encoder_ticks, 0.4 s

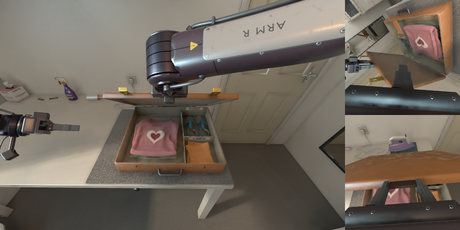R joints 141 7 -117 100 -63 -1 3, 578 12 434, 73 0 -68, -1 -100 0, 60. L joints 128 97 -120 98 -59 51 -89, 472 359 358, 36 -82 -45, 52 57 -64, 0. Torso joints 765. Base. Head 0 40. Camera 139 3 705, 76 0 -65, 0 -100 0
3651,2127,712,3189,1331,2036,2077,60,3508,3147,688,3166,1375,2627,1032,0,765,0,0,2048,2049,2506

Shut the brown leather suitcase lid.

3644,2120,710,3267,1329,1994,2154,50,3508,3146,688,3166,1375,2627,1033,3,764,0,0,2048,2049,2506
